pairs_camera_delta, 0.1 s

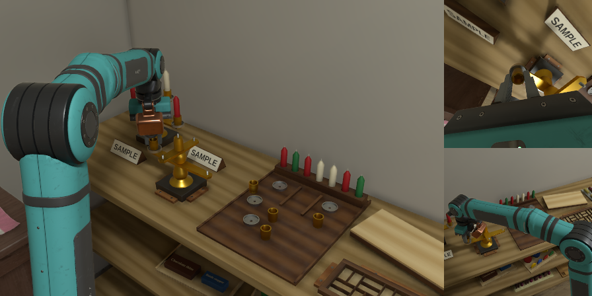R -194 -24 1344, 1 86 51, 99 -7 9, 25. Camera 782, -2 -86 -51

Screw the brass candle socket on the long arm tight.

position x=+0 y=-1 z=+0 rotation rx=-0.4 ry=-14.8 rz=-8.8 grip=+11
